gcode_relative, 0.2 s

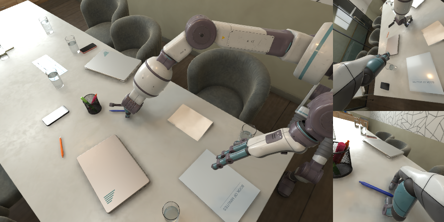R 604 -888 -1, 16 -20 -97, -78 -62 0, 13, tips 24 35 133, 26 82 135, 9 54 93. L 669 -145 371, 18 28 -94, -49 86 17, 35, tips 72 -128 91, 37 -177 120, 7 -189 126. Camera 1015 -172 978, -44 -43 -78, -65 75 -5

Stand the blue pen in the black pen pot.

T1 G91 G1 X0.0 Y0.0 Z0.0 A0.0 B0.0 C0.0 S7.0
T1 M100 (thumb) -0.5 3.6 -0.1
T1 M100 (index) -0.1 -5.2 -0.5
T2 G91 G1 X0.0 Y0.0 Z0.0 A0.0 B0.0 C0.0 S34.9
